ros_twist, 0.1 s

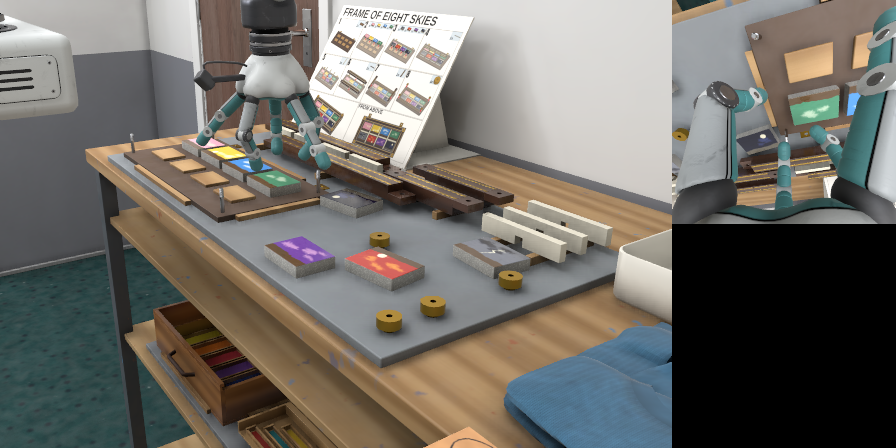R 475 48 93, 2 2 -100, 92 39 3, 71, tips 0 -44 147, 113 -36 129, 25 35 147, -25 35 147, -113 -37 129. Base. Camera -13 -855 369, 51 78 -36, 83 -55 0

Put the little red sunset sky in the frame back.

twist: {linear: {x: -0.012, y: -0.186, z: 0.002}, angular: {x: -0.03, y: -0.01, z: -2.00}}
gripper: {position: 0.071}
thumb: {thumb_x: 0.000, thumb_y: 0.000, thumb_z: 0.000}
index: {index_x: 0.000, index_y: 0.000, index_z: 0.000}
middle: {middle_x: 0.000, middle_y: 0.000, middle_z: 0.000}
ring: {ring_x: 0.000, ring_y: 0.000, ring_z: 0.000}
little: {little_x: 0.000, little_y: 0.000, little_z: 0.000}
cmd_vel: {linear: {x: 0.000, y: 0.000}, angular: {z: 0.00}}
